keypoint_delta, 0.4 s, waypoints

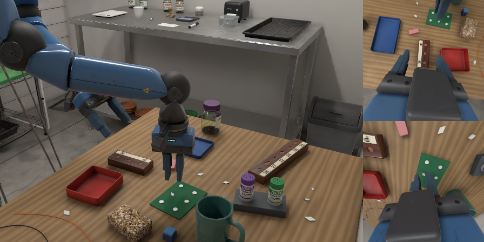R -15 502 722, 0 100 -1, 99 0 -15, 18. L -176 441 864, 64 70 -31, -52 9 -85, 70. Base. Camera 561, 0 44 90, 100 -1 0

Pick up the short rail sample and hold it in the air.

R500514500499499501499500502 L493522506514485492501500500 B500500500
